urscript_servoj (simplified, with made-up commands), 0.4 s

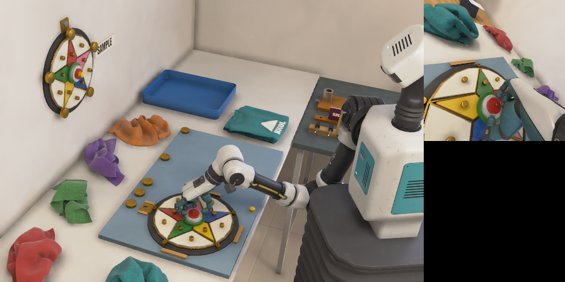R joints 7 5 115 6 -83 0, 463 -247 848, 0 0 -100, 100 5 0, 27, tips 16 18 107, 16 76 108, 6 44 68, -10 40 59, -22 40 53. Torso joints 352. Base. Camera 621 958 1938, -14 -82 -55, -99 13 5
servoj([0.1259, 0.0922, 2.0044, 0.1031, -1.4480, -0.0043])
rq_move(182)
set_thumb([0.016, 0.018, 0.107])
set_index([0.016, 0.076, 0.108])
set_middle([0.006, 0.044, 0.068])
set_ring([-0.010, 0.040, 0.059])
set_little([-0.022, 0.040, 0.053])
set_torso([0.352])
set_base([0.000, 0.000, 0.0000])

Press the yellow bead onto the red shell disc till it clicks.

servoj([0.1775, 0.0986, 2.0720, 0.1103, -1.5651, 0.0069])
rq_move(181)
set_thumb([0.016, 0.017, 0.107])
set_index([0.016, 0.077, 0.108])
set_middle([0.006, 0.044, 0.073])
set_ring([-0.010, 0.040, 0.064])
set_little([-0.021, 0.039, 0.059])
set_base([0.000, 0.000, 0.0001])
